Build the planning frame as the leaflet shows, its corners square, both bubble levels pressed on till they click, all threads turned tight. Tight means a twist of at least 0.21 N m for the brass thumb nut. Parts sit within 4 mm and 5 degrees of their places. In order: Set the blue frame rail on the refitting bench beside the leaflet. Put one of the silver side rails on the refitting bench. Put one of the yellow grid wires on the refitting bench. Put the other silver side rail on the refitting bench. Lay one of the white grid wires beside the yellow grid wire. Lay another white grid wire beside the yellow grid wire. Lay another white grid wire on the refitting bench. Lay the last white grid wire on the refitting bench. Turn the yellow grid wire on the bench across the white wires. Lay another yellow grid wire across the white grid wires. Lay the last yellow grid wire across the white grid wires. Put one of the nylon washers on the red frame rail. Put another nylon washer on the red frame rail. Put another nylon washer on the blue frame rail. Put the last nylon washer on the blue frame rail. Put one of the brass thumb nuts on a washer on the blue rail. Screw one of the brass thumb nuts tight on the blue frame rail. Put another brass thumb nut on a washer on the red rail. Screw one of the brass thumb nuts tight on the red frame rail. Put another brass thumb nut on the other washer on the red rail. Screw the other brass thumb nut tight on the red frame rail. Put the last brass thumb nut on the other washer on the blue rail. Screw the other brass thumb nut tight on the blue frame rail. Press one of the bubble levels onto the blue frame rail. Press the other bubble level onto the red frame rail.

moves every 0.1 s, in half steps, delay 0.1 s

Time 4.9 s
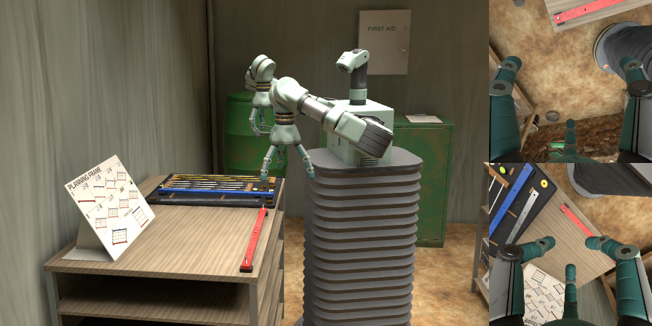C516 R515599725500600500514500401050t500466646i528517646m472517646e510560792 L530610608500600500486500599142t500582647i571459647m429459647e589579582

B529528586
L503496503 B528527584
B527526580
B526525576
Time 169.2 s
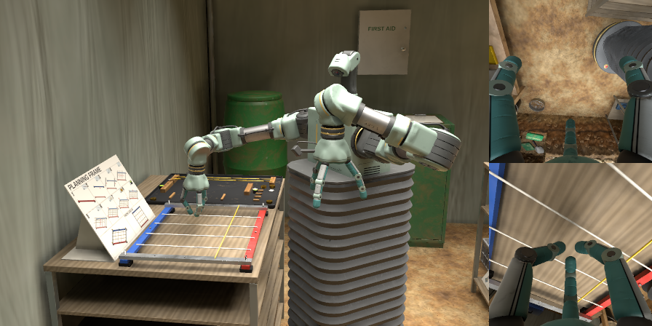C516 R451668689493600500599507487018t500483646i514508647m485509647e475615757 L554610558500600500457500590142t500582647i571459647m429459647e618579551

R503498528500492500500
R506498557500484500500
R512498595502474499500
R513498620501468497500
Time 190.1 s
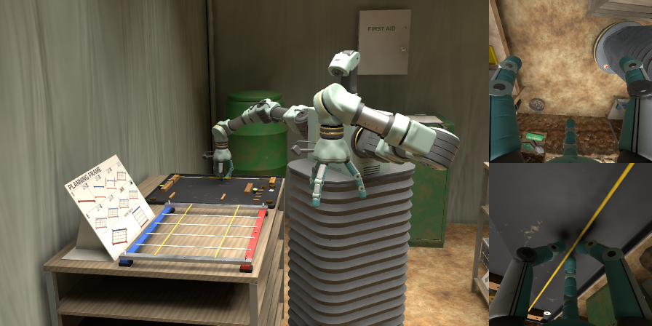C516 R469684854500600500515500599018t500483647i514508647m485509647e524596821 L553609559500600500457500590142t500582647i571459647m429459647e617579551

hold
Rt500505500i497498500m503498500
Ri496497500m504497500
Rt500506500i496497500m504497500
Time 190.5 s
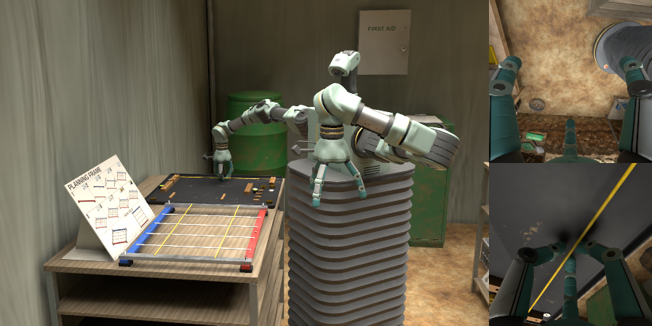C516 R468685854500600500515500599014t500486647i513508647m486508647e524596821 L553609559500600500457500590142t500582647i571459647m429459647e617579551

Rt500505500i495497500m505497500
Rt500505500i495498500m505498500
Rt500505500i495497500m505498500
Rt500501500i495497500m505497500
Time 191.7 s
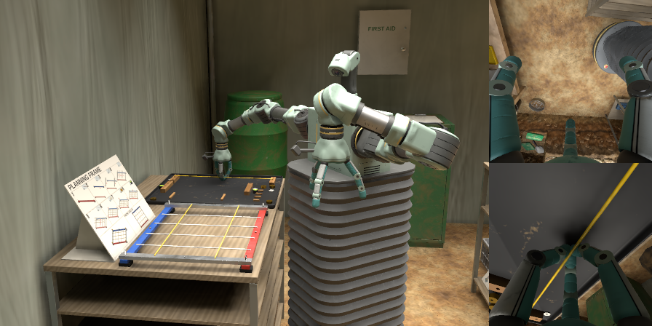C516 R469684854500600500515500599000t500493646i506504646m494504646e524596821 L553609559500600500457500590142t500582647i571459647m429459647e617579551

R504442499
R504430499
R504428499
R502434499
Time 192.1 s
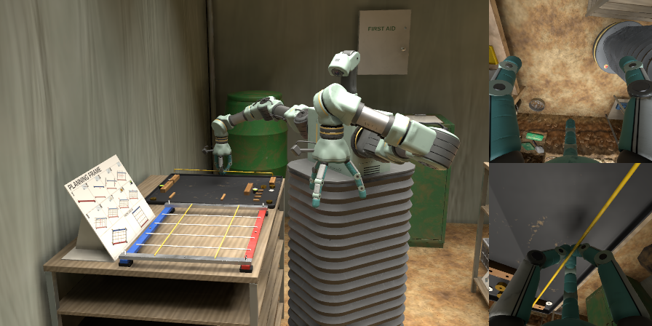C516 R469674854500600500515500599000t500493646i506504646m494504646e528592823 L553609559500600500457500590142t500582647i571459647m429459647e617579551

R502454499
R502474499
hold
hold
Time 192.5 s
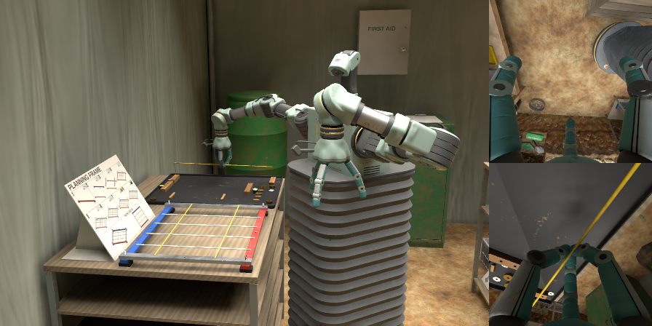C516 R468668854500600500515500599000t500493646i506504646m494504646e529591823 L553609559500600500457500590142t500582647i571459647m429459647e617579551

hold
R501490479500506500500e510504505
R500486456500512500500e519496506
R498484421498520501500
R497486394498528501500
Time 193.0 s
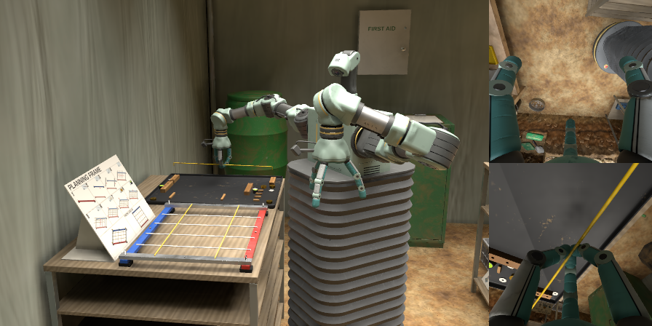C516 R468668850500600500519500598000t500493646i506503646m494504646e531591824 L553609559500600500457500590142t500582647i571459647m429459647e617579551

R495488367498534501500
R493492349498538501500
R494494338498542501500
R493496336498544501500e489510497
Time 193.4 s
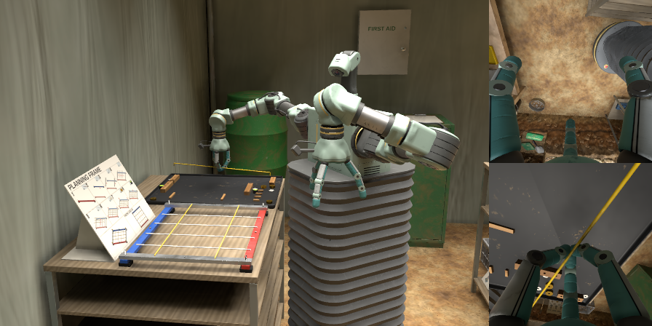C516 R466666826500600499539501592000t500493646i506503646m494504646e534588825 L553609558500600500457500590142t500582647i571459647m429459647e617579551

R495496334498544501500e477516493
R493496336498544501500e463524489
R493498336496544501500e450528482
R493498336496544501500
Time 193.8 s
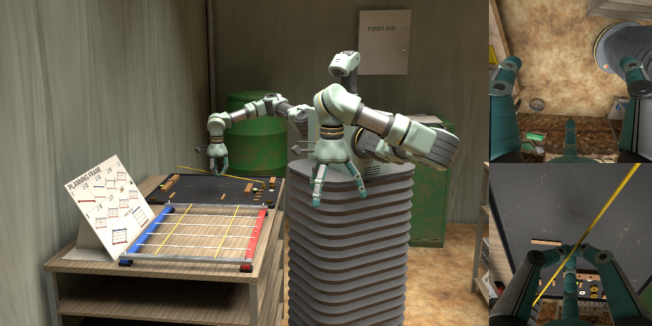C516 R465666803499600499557501582000t500493646i506503646m494504646e532590824 L553609558500600500457500590142t500582647i571459647m429459647e617579551

R493498336496544501500
R493496336498544501500
R493496336498544501500
R493496336498544501500
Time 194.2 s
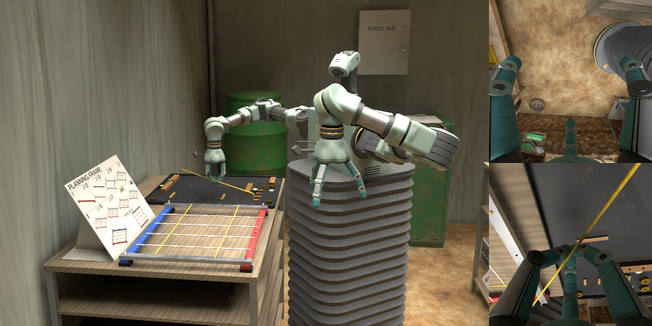C516 R463666776498600498575503566000t500493646i506503646m494504646e522595820 L553609558500600500457500590142t500582647i571459647m429459647e617579551

R493496336496544501500
R493496336496544501500
R493496336498544501500
R493498336498542501500e397542395
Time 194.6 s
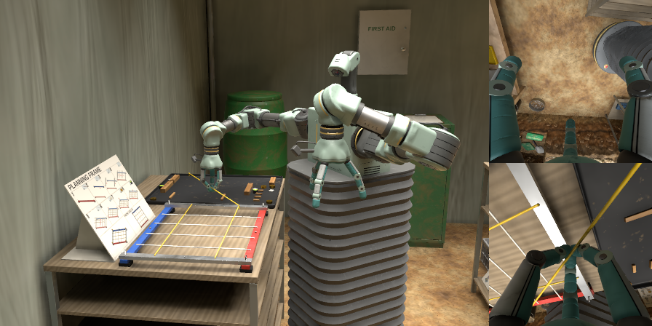C516 R461666750497600497589504546000t500493646i506503646m494504646e506602810 L553609558500600500457500590142t500582647i571459647m429459647e617579551

R493498336499542503500e399536381
R494496338499544503500
R494496338499544503500
R494496338499544503500
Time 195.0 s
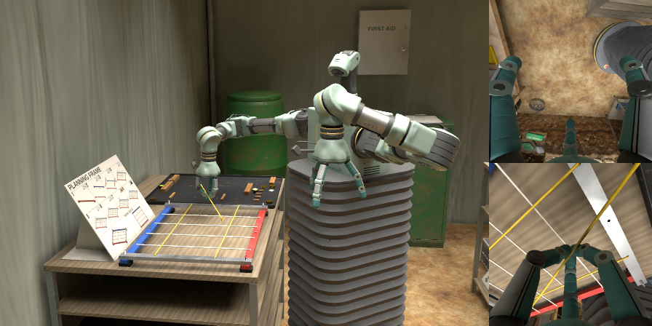C516 R460666723496600498597505523000t500493646i506503646m494504646e490608793 L553610558500600500457500590142t500582647i571459647m429459647e617579551

R494498338499542503500
R493502342499542503500
R494512359499536503500
R495524382499532503500
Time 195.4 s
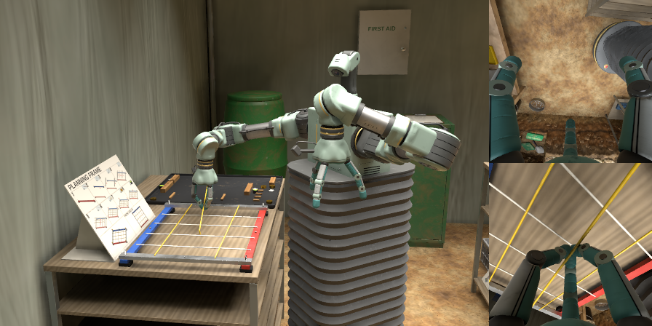C516 R458667697494600499600506500000t500493646i506503646m494504646e478613769 L553610558500600500457500590142t500582647i571459647m429459647e618579551

R498538416498522501500
R500546448498514501500
R500544475498508501500
R501538491
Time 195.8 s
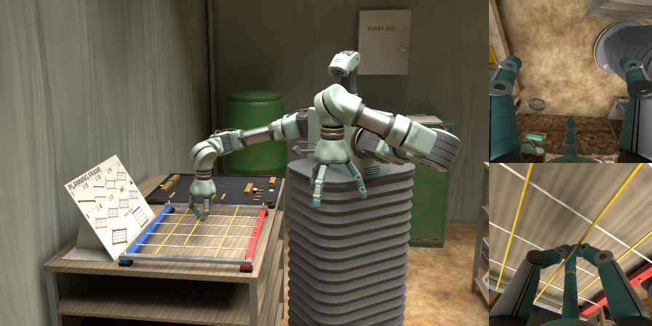C516 R457673683494600499599506487000t500493646i506503646m494504646e474618753 L554610558500600500457500590142t500582647i571459647m429459647e618579551

R500522500
hold
hold
hold
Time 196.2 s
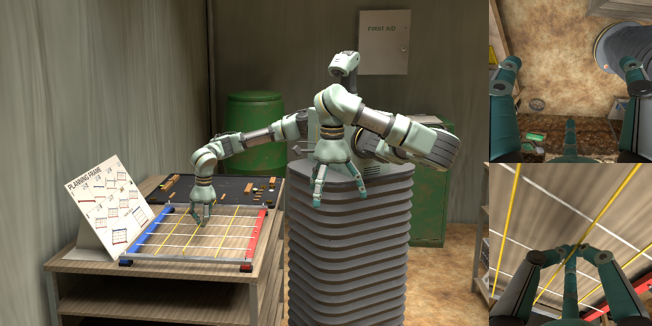C516 R457677682494600499599506486000t500493646i506503646m494504646e475621752 L554610558500600500457500590142t500582647i571459647m429459647e618579551

hold
hold
R501498504
R500498506
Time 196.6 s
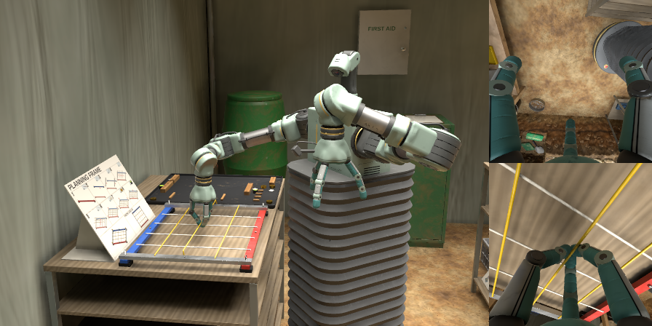C516 R457677682494600499599506486000t500493646i506503646m494504646e475621752 L554610558500600500457500590142t500582647i571459647m429459647e618579551

hold
hold
hold
hold
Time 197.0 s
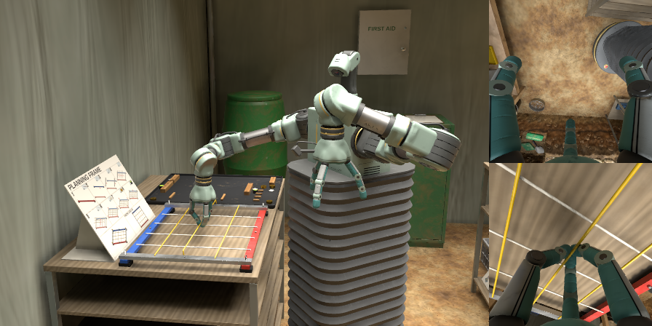C516 R457677683494600499599506486000t500493646i506503646m494504646e475621752 L554610558500600500457500590142t500582647i571459647m429459647e618579551

hold
R501498504500498500500
hold
hold
hold
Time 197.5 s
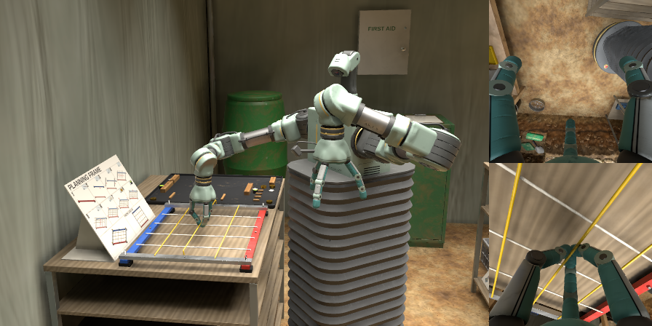C516 R457677683494600499599506487000t500493646i506503646m494504646e475621752 L554610558500600500457500590142t500582647i571459647m429459647e618579551

R501498504501498502500
hold
R501500502499498504500
R501502502
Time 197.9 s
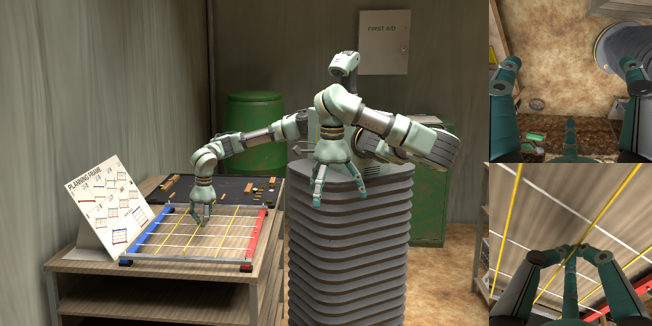C516 R457677683493600499599507488000t500493646i506503646m494504646e475621753 L554610558500600500457500590142t500582647i571459647m429459647e618579551

R501506502
R501508504499500503500
R501512504e499500498
R501514504e499498498
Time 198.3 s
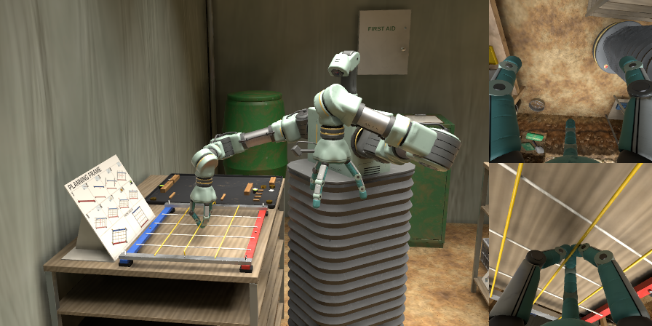C516 R457678683491600499599508488000t500493646i506503646m494504646e476622753 L554610558500600500457500590142t500582647i571459647m429459647e618579551

R503514503
R503512501
R503512501
R503510501
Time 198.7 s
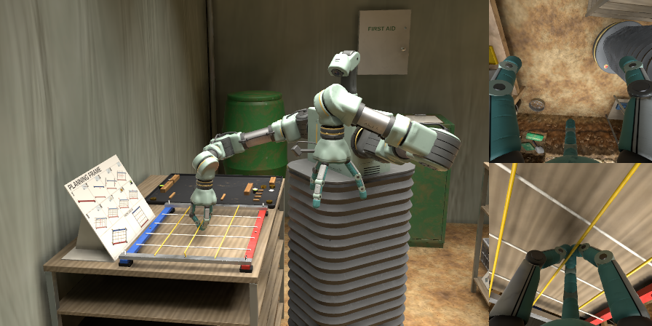C516 R457681683491600498599509488000t500493647i506504646m494504646e476622753 L554610558500600500457500590142t500582647i571459647m429459647e618579551

hold
hold
hold
Rt500504498i496498498m504498498
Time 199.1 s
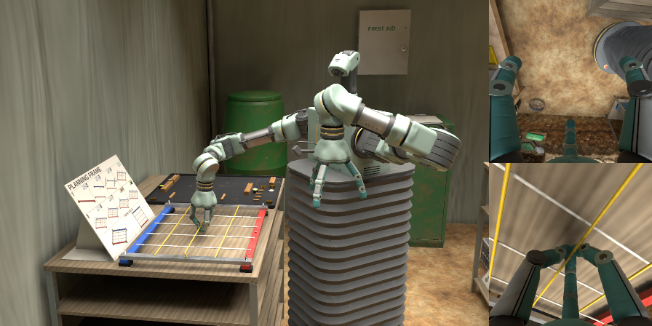C516 R457682683491600498599509488000t500493647i506504646m494504646e476622753 L554610558500600500457500590142t500582647i571459647m429459647e618579551

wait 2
R503492503
R503486503
R501478504
R501474502t500503499m504498498
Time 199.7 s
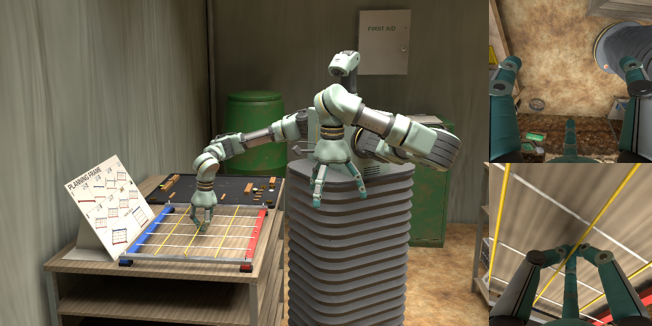C516 R457682683491600498599509488000t500493647i507504647m493504646e476622753 L554610558500600500457500590142t500582647i571459647m429459647e618579551

R501474502
R501476502t500503498
R501482502t500507496i492495495m508495495
hold
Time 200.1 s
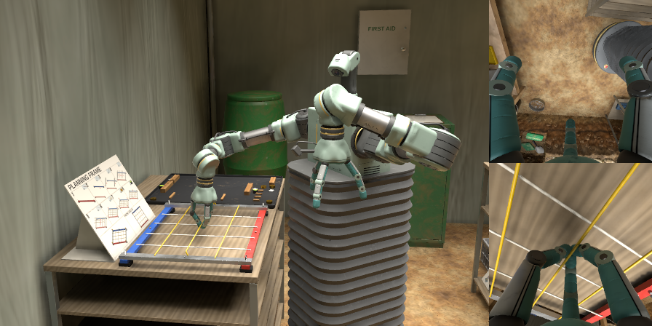C516 R457678683491600498599509488000t500493647i507504647m493504647e475620753 L554610558500600500457500590142t500582647i571459647m429459647e618579551

hold
hold
hold
R501498502501500510500
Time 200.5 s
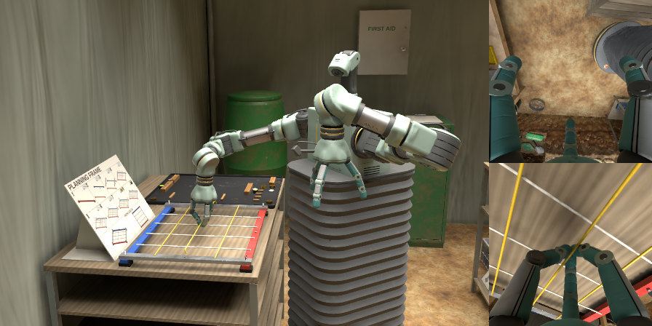C516 R457677683491600498599509488000t500493646i506504646m494504646e475619753 L554610558500600500457500590142t500582647i571459647m429459647e618579551

R501498502503502522500e496488495
R501500504506502532500e493480492
R501498502504502532500e492474488
R501500504504500524500
